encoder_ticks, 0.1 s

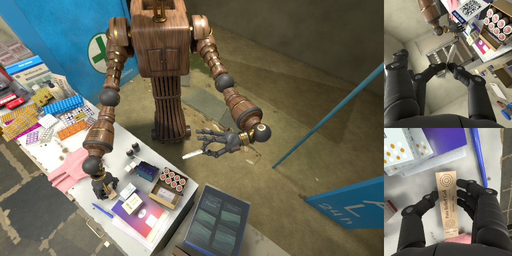R joints 67 9 21 4 -76 47, 798 -353 25, 22 -3 -97, 55 -82 15, 33, tips 0 -27 145, 23 25 147, 0 24 147, -23 23 147. L joints 76 10 27 -103 98 74, 772 127 333, 7 -96 -28, 45 28 -85, 2, tips 0 9 144, 23 -82 144, 0 -10 145, -23 -82 144. Torso joints 789. Camera 1050 -5 978, -51 12 -85, 15 99 5
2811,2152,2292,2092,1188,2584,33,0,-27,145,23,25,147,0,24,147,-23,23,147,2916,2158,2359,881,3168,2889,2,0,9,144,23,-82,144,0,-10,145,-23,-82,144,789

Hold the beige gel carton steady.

2810,2153,2294,2093,1187,2584,17,0,-15,142,23,20,146,0,19,146,-23,19,146,2919,2157,2353,880,3168,2886,0,0,-1,139,23,-82,144,0,4,139,-23,-82,144,789
